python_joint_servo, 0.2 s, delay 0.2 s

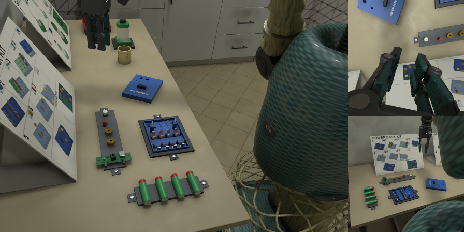R joints 163 -11 -15 102 16 -65 8, 686 -264 226, 1 0 -100, 44 90 0, 27. Torso joints 401. Camera 743 566 609, -28 -73 -62, -95 29 9
arm.servo_j([2.845, -0.189, -0.255, 1.774, 0.275, -1.128, 0.147])
arm.gripper.move(0.027)
torso.move(0.401)

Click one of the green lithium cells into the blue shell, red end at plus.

arm.servo_j([2.932, -0.227, -0.076, 1.903, 0.279, -1.053, 0.537])
torso.move(0.402)
